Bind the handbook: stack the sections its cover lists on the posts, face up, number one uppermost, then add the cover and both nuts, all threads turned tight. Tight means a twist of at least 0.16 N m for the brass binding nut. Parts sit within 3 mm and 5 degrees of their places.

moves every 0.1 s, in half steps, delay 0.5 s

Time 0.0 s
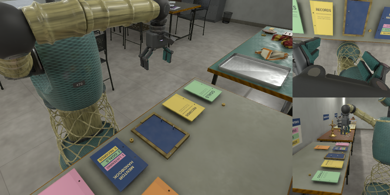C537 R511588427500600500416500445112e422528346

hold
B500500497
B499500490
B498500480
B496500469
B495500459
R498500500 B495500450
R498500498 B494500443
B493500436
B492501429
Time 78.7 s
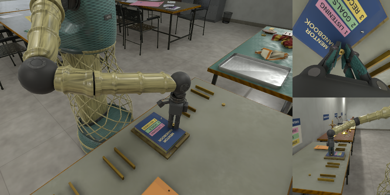C537 R532648393500600501535499594014e417567367

R500502502500608502500e496526510
R500502502502608500500
R500502502502606500500
R500502502502600500500e496526510
R500502502500570500500
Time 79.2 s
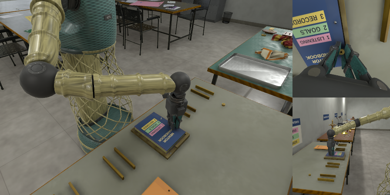C537 R532648393500600501598499522014e416572368

R500502502500536500500
R500502502500520500500
R500502502500516500500
R500502502500516500500
R500502502500516500500
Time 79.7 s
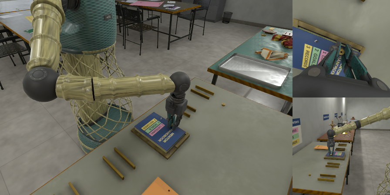C537 R532648393501600501568500426014e414579371

R500502502500516500500
R500502502500514500500
R500502502500514500500
R502502502500516500500e499520508
R502502502502516500500e498532514
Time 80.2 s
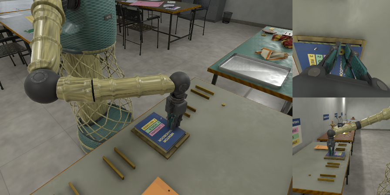C537 R532648393501600500553500415014e414580371

R505500507500514500500e499562530
R505500507500514500500e499598555
R501502504500512500500e496598558
R498504502502506500500
R498502500500502500500
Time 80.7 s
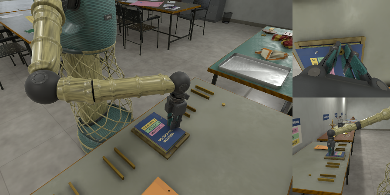C537 R532648393501600500540500408014e414582372

hold
hold
R498502502500454500510e499492494
R498502502500410500509
R500500500500392500500
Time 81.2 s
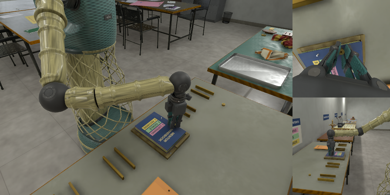C537 R532648393500600500529500404014e413599381

R500498498500394500500e501468480
R502498500500394498500
R502498502500392498500e501472484
R502496500500392500500
R500500502500394500500e504472487
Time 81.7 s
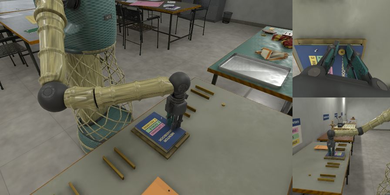C537 R532649393500600501557500418023e413597380

R498498500500394500500
R498498500500392500500e502476488
R500498500500392500500
R500500500502394500500e504478490
R500498500500394500500
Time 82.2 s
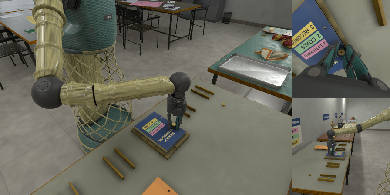C537 R532649393500600501600500504023e414588375

R500498500500394498500e501480492
R500498500500392498500
R500500500500392500500
R502498500500392500500e507478493
R500500502500394500500
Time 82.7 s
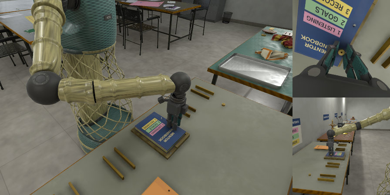C537 R532648393499600501551499586023e415581372

R500500502500394500500e503484494
R500498500500394500500
R500498500500392500500e505478493
R500498500500392500500
R500498500500392500500e503482494
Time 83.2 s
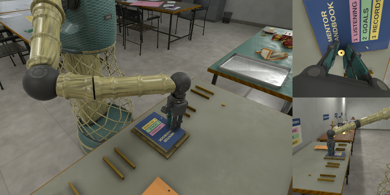C537 R532648393500600501456499590023e416575369

R500498500500394500500
R500500500500394500500e503486496
R500498500500396500500
R500500502500396500500e503486496
R502498500500398500500
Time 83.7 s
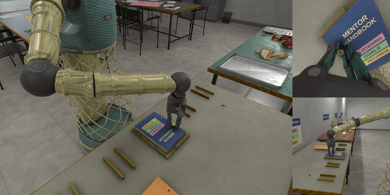C537 R532649393500600500401500511023e417569367

R500500500500398500500e503486496
R500498500500436500477
R500498502500516500500
R500498500500578500500e497514504
R500500500500600500500
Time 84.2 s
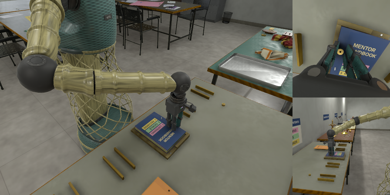C537 R532648393500600500435500424023e418565366

R500500500500602500500e495520505
R500500502500604500500
R500498502500606500500
R500498500500608500500e497520506
R500498502500608500500
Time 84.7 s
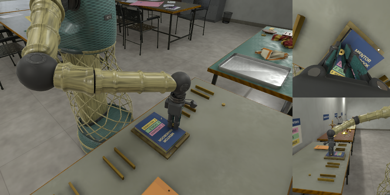C537 R532648393500600501443500418014e418565366

R500500502500608502500e497520506
R500500500500606500500
R500498502500606500500e495522507
R500498502500608500500
R500500502500608500500e497522508
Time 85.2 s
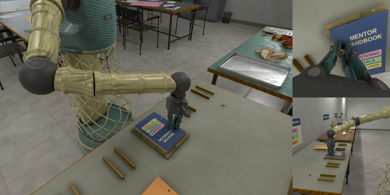C537 R532648393500600501400500491014e417569367

R500500502500606500500
R500500502500606500500e496526510
R500500502502608500500
R500498502502608500500e496524510
R500498502502608500500
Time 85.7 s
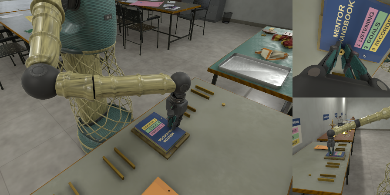C537 R532648393500600501439499579014e416574369

R500500502502606500500e498528512
R502500502500606502500
R502500502500606502500e498526512
R500500502500608500500
R500500502500608500500e496528513
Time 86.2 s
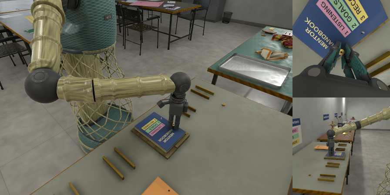C537 R532648393500600501533499594014e415580371

R500500502502606500500
R500500502502606500500e497532518
R500500502500608502500
R500500502500608502500e500534520
R500500502500606500500
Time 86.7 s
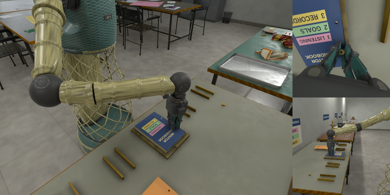C537 R532648393500600501599500513014e414588375

R499500504502604500500
R500500502502572500500e501526516
R500500502500530500500
hold
hold
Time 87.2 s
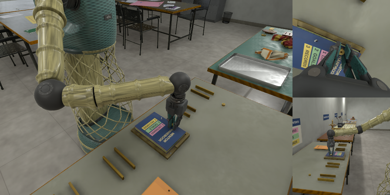C537 R532649393501600500565500424014e413596379

R500500502500454500510
R500500500500410500509
R500498500500394500500e501466480
R500498500500392500500
R500498502500392500500e501470482
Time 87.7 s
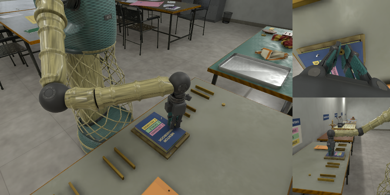C537 R532649393501600500528500404014e413600382

R500498500500394500500
R500498500500394500500e500474486
R500498498500392500500
R500500502502392500500e502474488
R500498500500394498500
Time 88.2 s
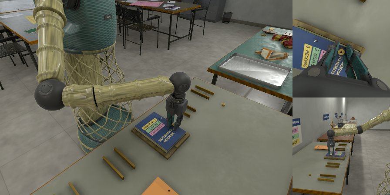C537 R532649393500600501585500447023e413593377

R500500500500394498500e502476488
R500498500500392500500
R500500500500392500500e504478490
R500498500500394500500
R500500502500394500500e503480492
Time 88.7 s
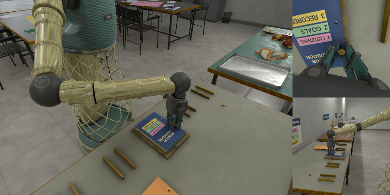C537 R532649393500600501586500551023e414584373

R500496500500392500500
R500500502500392500500e503480492
R502498500500394500500
R500500500500394500500e503482494
R500496500500392500500
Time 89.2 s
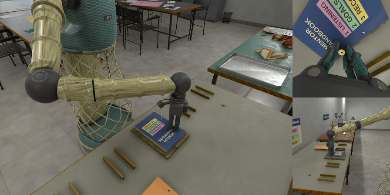C537 R532649393500600501514499599023e415578370

R498500502500392500500e503482494
R500498500500394500500
R500500500500394500500e503482494
R500498500500394500500
R500498500500394500500e503486496
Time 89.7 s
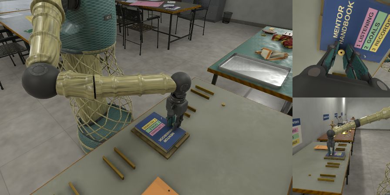C537 R532648393500600500418500558023e417571368

R500498500500394500500
R502500500500396500500e505486497
R502498500500398500500
R500500502500398500500e503486496
R500498502500436500477
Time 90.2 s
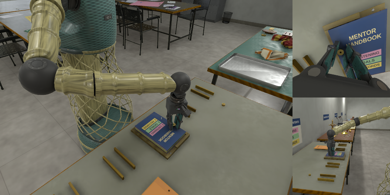C537 R532649393500600500404500473023e418567367

R500500500500516500500
R500500500500578500500e497514504
R500500500500600500500
R500500502500602500500e497520506
R500500502500604500500
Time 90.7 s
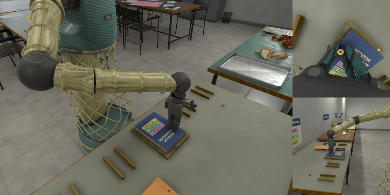C537 R532649393500600500468500405023e419563366

R500500500500606500500e497520506
R500500500502608500500
R500500502502608500500e495520505
R500500502500606500500
R500502502500606502500e497524508
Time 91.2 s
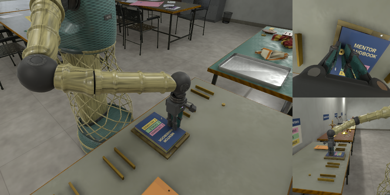C537 R532648393500600500422500437014e418565366

R500502502500606502500
R500502502500608500500
R500502502500608500500e495522507
R500502502500606500500
R500502502502606500500e494526509
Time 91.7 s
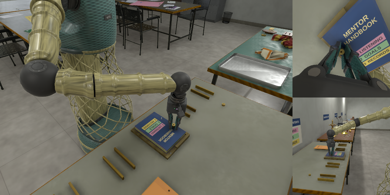C537 R532648393500600500408500540014e417572368

R500502502502606500500
R500502502500608500500e494526509
R500502502500608500500
R500502502500608500500e496528511
R500502502502606500500
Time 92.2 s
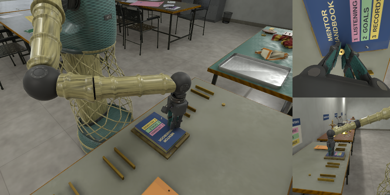C537 R532648393500600501484499599014e416577370

R500502502502606500500e496528513
R500502502500606500500
R500502502500608500500e497532516
R500502502500608502500
R499502504502606502500
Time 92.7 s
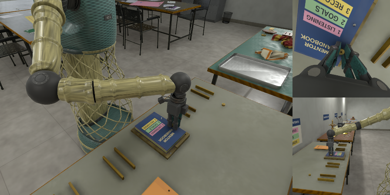C537 R532648393500600501567499574014e415582372

R501502504502606500500e499532518
R502502502500606500500
R500502502500608500500e500538522
R500502502502604500500
R501502504502572500500
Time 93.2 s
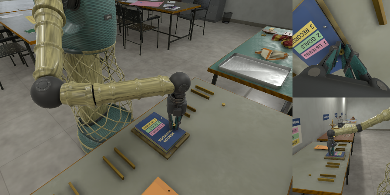C537 R532648392500600501597500474014e413590376

hold
hold
R500502502500500500500
hold
R502502502
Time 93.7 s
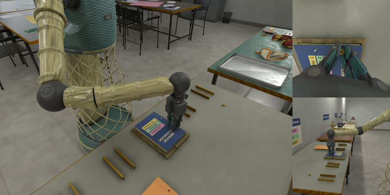C537 R532648392501600500541500409014e413598380

R500502502500496500510
R500502502500462500509
R500502500500420500500e502478486
R500498498500398500500
R500500500500394500500e501470482
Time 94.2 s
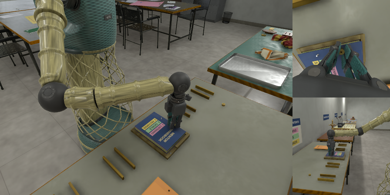C537 R532648393501600500528500404014e413599381

R502498500500394500500
R500500502500392500500e503470484
R500498500500392498500
R500498500500392498500e500474486
R500498500500394500500
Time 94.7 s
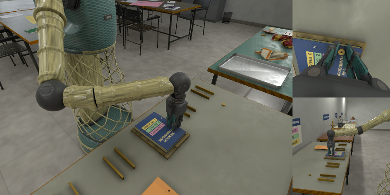C537 R532649393500600501570500428023e413595378

R500500500500394500500e506476489
R500498500500394500500
R500498502500392500500e504476490
R500498500500392500500
R502500500502392500500e503480492
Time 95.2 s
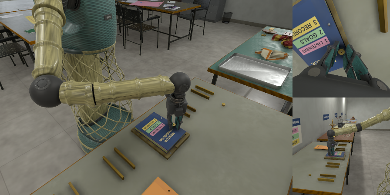C537 R532649393500600501598499520023e414586374

R500500500500394500500
R500498502500394500500e503480492
R500498502500394500500
R502500502500392500500e503480492
R502498500500392500500
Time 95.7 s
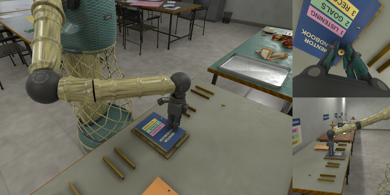C537 R532649393500600501537500593023e415579371

R500498500500394500500e503482494
R500498500500394500500
R500500500502394500500e503482494
R500498500500392500500
R500500500500392500500e503482494
